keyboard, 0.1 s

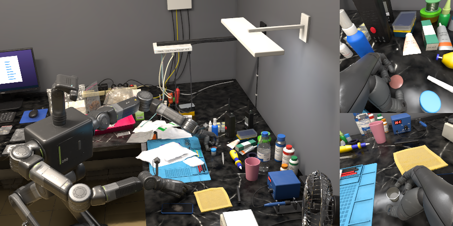R -12 1169 1556, 23 71 67, 94 0 -33, 28, tips 15 17 125, 15 76 125, 6 43 74, -9 40 66, -21 39 59. L 193 1192 1940, 33 91 -27, -63 0 -77, 27, tips 17 -18 106, 16 -77 107, 6 -43 75, -10 -40 66, -21 -39 60. Camera 1939, -2 44 90, 100 5 0

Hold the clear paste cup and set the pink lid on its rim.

R> f1 x10 thumb 0 5 0 index 0 -6 0 L> x9 thumb 1 -6 0 index 1 6 0
